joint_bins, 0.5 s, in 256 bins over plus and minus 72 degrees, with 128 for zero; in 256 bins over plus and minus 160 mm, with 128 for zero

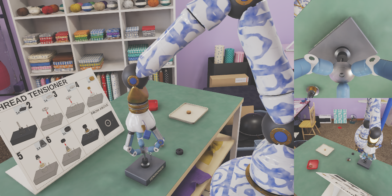R joints 13 18 27 116 -10 49 10, 442 66 85, -2 0 -100, 99 17 -2, 28, tips 0 -23 132, 18 10 132, -19 11 132. Torso joints 504. Base. Camera 125 623 565, 42 -81 -42, -90 -43 -7

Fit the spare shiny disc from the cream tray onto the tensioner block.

127 129 127 129 127 126 129 24 128 128 128 128 128 128 128 128 128 128 128 128 128
